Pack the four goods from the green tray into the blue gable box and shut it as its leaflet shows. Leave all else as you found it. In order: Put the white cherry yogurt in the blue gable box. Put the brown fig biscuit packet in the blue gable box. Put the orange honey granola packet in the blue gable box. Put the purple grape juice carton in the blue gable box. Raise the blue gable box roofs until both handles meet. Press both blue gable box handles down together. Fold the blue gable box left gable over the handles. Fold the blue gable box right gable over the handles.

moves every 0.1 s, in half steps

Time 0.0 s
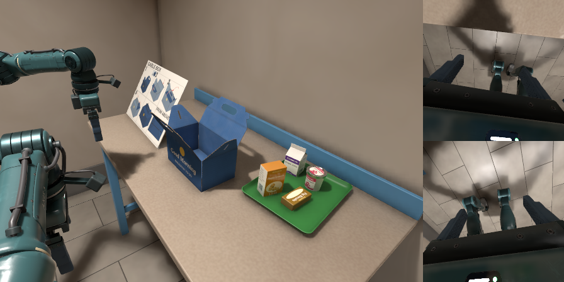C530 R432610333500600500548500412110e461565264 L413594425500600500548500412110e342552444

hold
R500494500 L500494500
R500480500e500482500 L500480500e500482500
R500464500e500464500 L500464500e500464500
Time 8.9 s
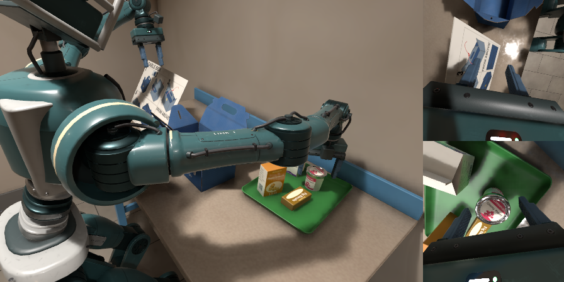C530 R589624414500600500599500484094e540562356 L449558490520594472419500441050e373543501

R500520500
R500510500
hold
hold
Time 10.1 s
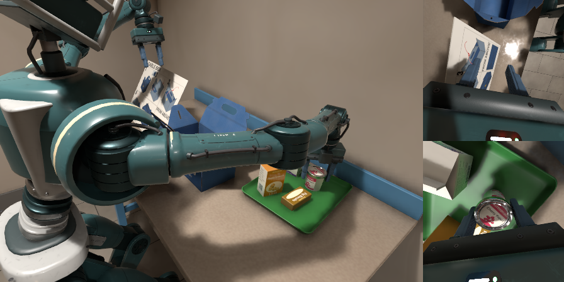C530 R588627414500600500599500484063e539563357 L449558490520594472419500441050e373543501

R500466500
R500442500500500500490e500466497
R500426500
R500416500
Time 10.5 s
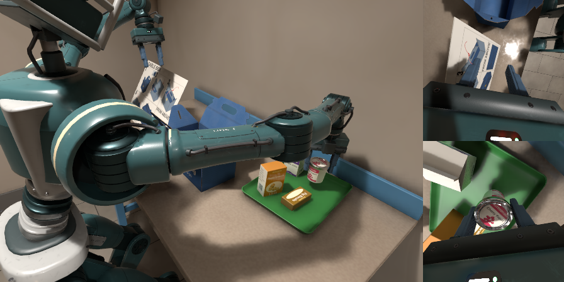C530 R589616414500600500599500484063e540558356 L449558490520594472419500441050e373543501

R499422502
R500450500
R500482500
hold
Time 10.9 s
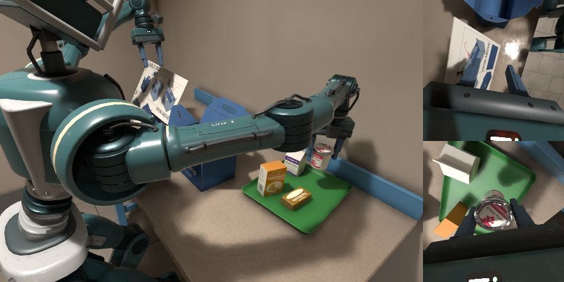C530 R589606414500600500599500484063e539553356 L449558490520594472419500441050e373543501

hold
hold
hold
R497456500500502500500
R493412503
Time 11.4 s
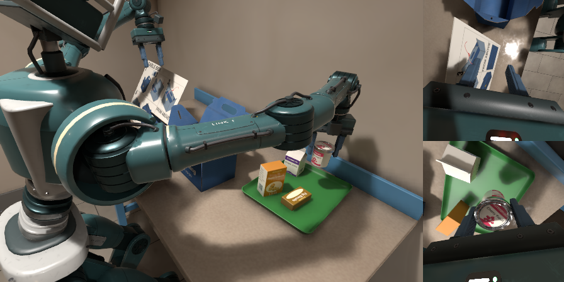C530 R588600414500600500599500483063e539552357 L449558490520594472419500441050e373543501

R479390509501506498500e490446503
R458404514500510500500e491448496
R439418520500516500500e493454485
R424430524499522502500e491462481
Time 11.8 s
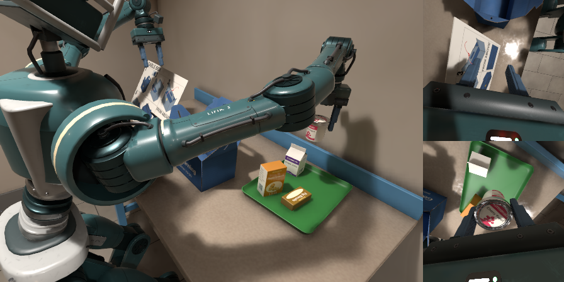C530 R579581417501600500597499475063e537542356 L449558490520594472419500442050e373543501

R414438527499524502500e492468487
R410446529500524503500e491470491
R406452532502524501500e491470496
R404460532500524500500e489474502
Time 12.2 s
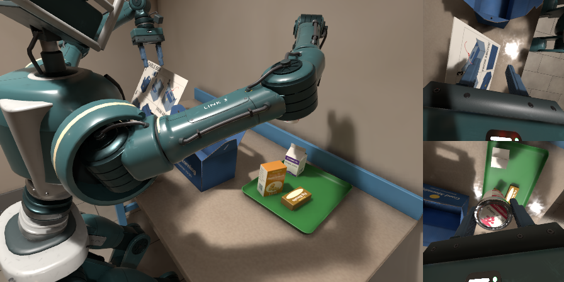C530 R560570423501600500591499458063e535535353 L449558490520594472419500441050e373543501

R400468534500524500500e490476507
R397476535500524503500e489478512
R398486533500524503500e488480516
R398494533499524502500e487484522
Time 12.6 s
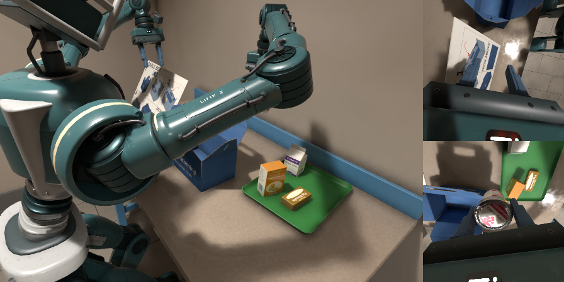C530 R538566429500600500582499443063e533530355 L449558490520594472419500442050e373543501

R397496535500524500500e484482526
R396498536502524501500e482482532
R397500535502524501500e479480537
R397500535502524501500e475480539
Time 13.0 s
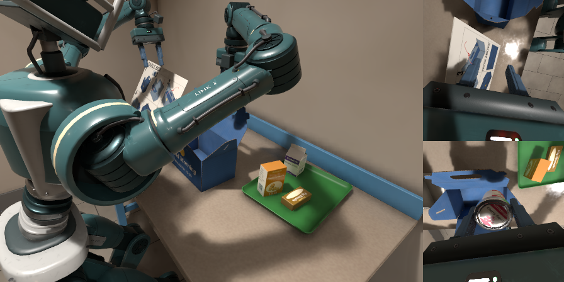C530 R516566436501600500571500429063e529526362 L449558490520594472419500441050e373543501

R398510533499524502500e474484543
R405526530499522502500e477492543
R427556524500518500500e488508534
R452584515500512500500e501524526
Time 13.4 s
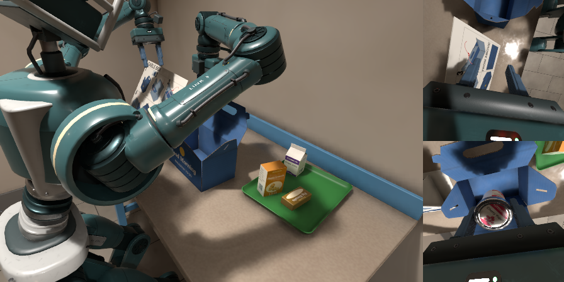C530 R498574442501600500560499420063e525525370 L449558490520594472419500441050e373543501

R477600508e513536516
R492606504e516542512
R500604500e517544507
R501602498e514544508
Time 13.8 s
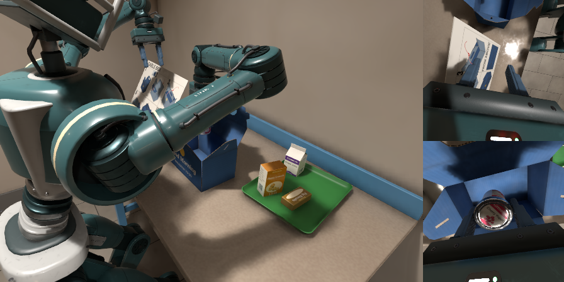C530 R497596442500600500559500419063e527533374 L449558490520594472419500441050e373543501

R501600498e512544511
R500598500e509542511
R500596500
R500592500
